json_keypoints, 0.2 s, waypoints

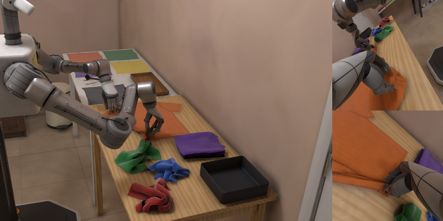R 613 -55 818, -42 -2 -91, 91 5 -42, 0, tips 19 52 131, 26 62 136, 6 59 135, -11 53 131. L 467 204 832, 0 1 -100, -31 95 1, 38, tips 14 -24 134, 25 -78 135, 7 -78 135, -11 -79 132. Base. Camera 180 -1642 1747, 28 85 -44, 95 -30 4
{"right": {"points": [663.4, -51.9, 926.8, 604.0, -55.3, 822.1, 622.1, -54.2, 813.7], "thumb": [19.1, 52.1, 131.1], "index": [26.5, 61.6, 136.4], "middle": [6.2, 59.4, 135.1], "ring": [-11.3, 53.1, 131.4]}, "left": {"points": [467.5, 202.5, 952.4, 458.4, 231.8, 832.8, 476.4, 176.8, 832.0], "thumb": [14.1, -23.8, 134.4], "index": [25.0, -77.8, 135.4], "middle": [6.8, -78.1, 135.4], "ring": [-11.0, -78.9, 131.5]}, "base": [0.0, 0.0, 0.000]}

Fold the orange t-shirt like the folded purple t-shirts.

{"right": {"points": [662.6, -52.6, 927.2, 604.7, -55.8, 821.6, 622.9, -54.8, 813.5], "thumb": [23.0, 83.8, 111.4], "index": [19.6, 33.7, 122.2], "middle": [5.6, 45.6, 128.2], "ring": [-11.3, 54.0, 131.4]}, "left": {"points": [462.4, 204.5, 929.2, 454.6, 236.4, 808.7, 471.1, 168.8, 809.8], "thumb": [13.6, -17.5, 134.4], "index": [25.0, -83.7, 135.4], "middle": [6.8, -83.3, 135.3], "ring": [-11.0, -84.4, 131.5]}, "base": [0.0, -0.2, 0.000]}
